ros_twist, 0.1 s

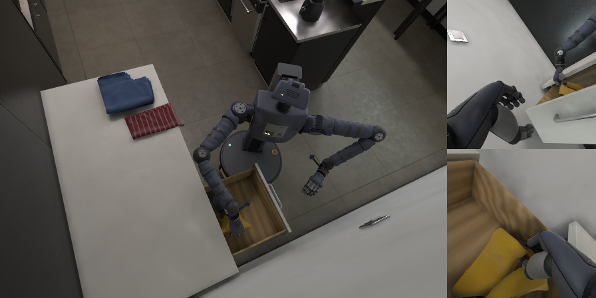R 652 -141 716, -9 -6 -99, 80 59 -10, 0, tips 12 52 119, 24 56 125, 3 60 127, -12 51 122, -28 53 109. L 401 229 801, 63 -48 -61, -55 28 -78, 45, tips 15 -17 124, 21 -77 125, 4 -77 125, -13 -77 122, -27 -79 109. Base. Camera 899 -360 2252, -42 5 -90, -11 99 11

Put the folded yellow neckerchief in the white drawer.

right_twist: {linear: {x: 0.061, y: 0.018, z: -0.061}, angular: {x: -0.02, y: 0.08, z: -0.03}}
right_gripper: {position: 0.000}
right_thumb: {thumb_x: 0.000, thumb_y: 0.000, thumb_z: 0.000}
right_index: {index_x: 0.000, index_y: 0.000, index_z: 0.000}
right_middle: {middle_x: 0.000, middle_y: 0.000, middle_z: 0.000}
right_ring: {ring_x: 0.000, ring_y: 0.000, ring_z: 0.000}
right_little: {little_x: 0.000, little_y: 0.000, little_z: 0.000}
left_twist: {linear: {x: 0.000, y: 0.000, z: 0.000}, angular: {x: 0.00, y: 0.00, z: 0.00}}
left_gripper: {position: 0.045}
left_thumb: {thumb_x: 0.000, thumb_y: 0.000, thumb_z: 0.000}
left_index: {index_x: 0.000, index_y: 0.000, index_z: 0.000}
left_middle: {middle_x: 0.000, middle_y: 0.000, middle_z: 0.000}
left_ring: {ring_x: 0.000, ring_y: 0.000, ring_z: 0.000}
left_little: {little_x: 0.000, little_y: 0.000, little_z: 0.000}
cmd_vel: {linear: {x: 0.000, y: 0.000}, angular: {z: 0.00}}
